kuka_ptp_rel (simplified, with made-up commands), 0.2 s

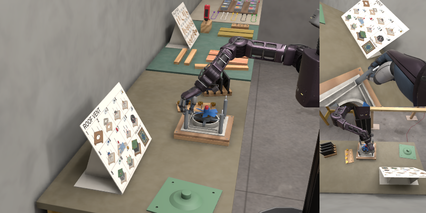R joints 95 25 -107 87 56 -47 67, 618 -11 123, 10 9 -99, 96 25 12, 10, tips 13 30 104, 17 53 108, 4 51 106, -8 34 56, -18 33 50. Torso joints 673. Base. Camera 798 1691 951, -3 -90 -43, -100 2 2

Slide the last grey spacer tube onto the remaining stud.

PTP_REL {A1 -0.03, A2 -0.03, A3 -0.01, A4 -0.13, A5 0.08, A6 0.06, A7 -0.10}
GRIP(0.0)
SET_thumb({thumb_x -0.1, thumb_y -7.0, thumb_z 3.0})
SET_index({index_x 0.7, index_y 3.6, index_z 0.9})
SET_middle({middle_x -0.4, middle_y 3.7, middle_z 1.7})
